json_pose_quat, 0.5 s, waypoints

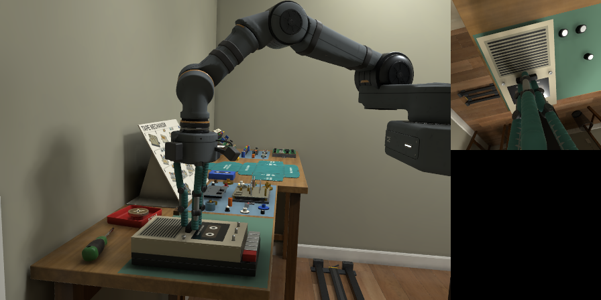R 580 67 83, 0 0 -100, 49 -87 0, 20. Base. Camera 399 845 350, 14 -98 -13, -99 -15 3
{"arm": {"position": [0.580, 0.067, 0.083], "rotation": [0.002, 0.967, 0.256, 0.002], "gripper": 0.020}, "base": [0.000, 0.000, 0.000]}

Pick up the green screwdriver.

{"arm": {"rotation": [0.001, 0.967, 0.255, 0.002], "gripper": 0.040}}
